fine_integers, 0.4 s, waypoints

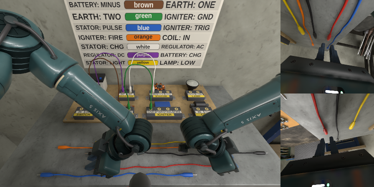R 294 -281 44, -2 -71 -71, 100 -3 0, 17. L 289 150 45, 0 71 -71, -100 -1 0, 17. Base. Head 0 40. Camera 114 0 468, 76 0 -64, 0 -100 0
29414,-28061,4366,17892,17368,-7386,1686,28943,14999,4501,-17647,17532,7340,1686,0,0,0,-9,7005

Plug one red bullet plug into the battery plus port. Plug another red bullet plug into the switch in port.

29441,-28072,1621,17895,17371,-7351,1686,28951,14920,1727,-17664,17530,7298,1686,9,-9,-4,-10,7002
